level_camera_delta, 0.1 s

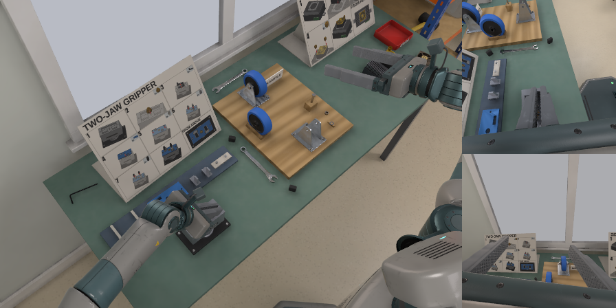R 300 697 703, -75 30 59, 66 24 72, 128. L 1 1072 483, 48 76 44, 67 0 -74, 7. Base. Camera 1212, 4 85 53, 100 -4 0

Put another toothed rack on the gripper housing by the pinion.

R500500500500500500500 L495506500501501500493 B500500500
